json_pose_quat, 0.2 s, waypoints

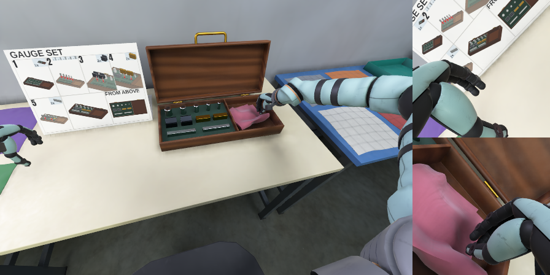R 614 -403 44, 7 0 -100, 100 5 7, 4, tips 13 31 104, 18 47 105, 4 48 105. L 486 351 152, 0 0 -100, -100 0 0, 56, tips 13 -5 104, 18 -73 105, 4 -74 105. Base. Head -14 43. Camera 141 -20 518, 61 -18 -77, -25 -97 3
{"right": {"position": [0.614, -0.403, 0.044], "rotation": [0.023, 0.689, 0.724, 0.025], "gripper": 0.004, "thumb": [0.013, 0.031, 0.104], "index": [0.018, 0.047, 0.105], "middle": [0.004, 0.048, 0.105]}, "left": {"position": [0.486, 0.351, 0.152], "rotation": [0.000, 0.709, -0.706, -0.001], "gripper": 0.056, "thumb": [0.013, -0.005, 0.104], "index": [0.018, -0.073, 0.105], "middle": [0.004, -0.074, 0.105]}, "base": [0.000, 0.000, 0.000], "head": [-0.250, 0.751]}

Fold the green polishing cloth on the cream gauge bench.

{"right": {"position": [0.602, -0.404, 0.044], "middle": [0.004, 0.048, 0.106]}, "left": {"position": [0.485, 0.351, 0.153], "index": [0.018, -0.074, 0.105]}, "head": [-0.248, 0.752]}
